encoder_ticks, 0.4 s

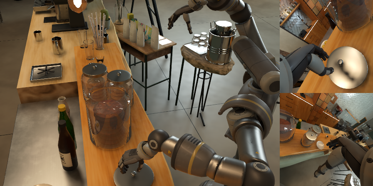R joints 148 11 -85 74 -75 102 -115, 430 39 445, 0 0 -100, 100 0 0, 81, tips 13 -10 103, 18 89 104, 3 90 105, -11 90 102, -24 88 86. L joints 70 118 -64 118 88 -55 24, 358 530 88, 0 -1 -100, -96 -29 0, 32, tips 13 -17 104, 18 -61 105, 3 -62 106, -10 -63 102, -23 -64 92. Torso joints 309. Camera -64 1143 935, 44 -70 -57, -85 -53 0
3737,2178,1077,2891,1195,3213,741,81,13,-10,103,18,89,104,3,90,105,-11,90,102,-24,88,86,2847,3387,1320,3395,3045,1422,2326,32,13,-17,104,18,-61,105,3,-62,106,-10,-63,102,-23,-64,92,309

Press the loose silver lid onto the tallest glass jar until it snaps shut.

3736,2178,1077,2891,1195,3213,741,81,13,-10,103,18,89,104,3,90,105,-11,90,102,-24,88,86,2840,3381,1312,3410,3022,1432,2354,32,12,-17,104,18,-62,105,4,-63,105,-10,-63,102,-23,-64,92,309
